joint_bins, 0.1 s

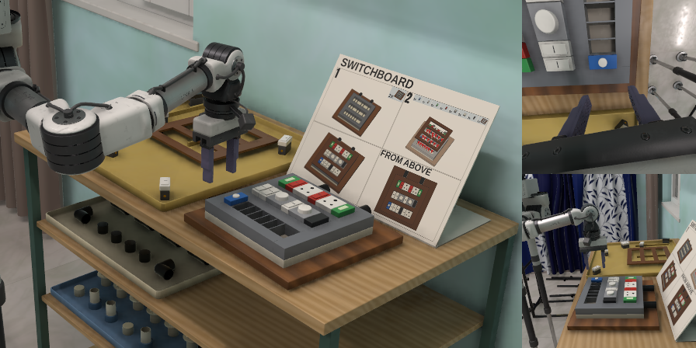R joints 104 87 -82 115 91 -99 -84, 541 -325 113, 0 0 -100, -100 -8 0, 57. Torso joints 635. Base. Camera -545 -1455 818, 66 62 -41, 70 -71 5

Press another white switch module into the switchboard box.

126 127 129 135 129 127 122 132 128 128 128 128
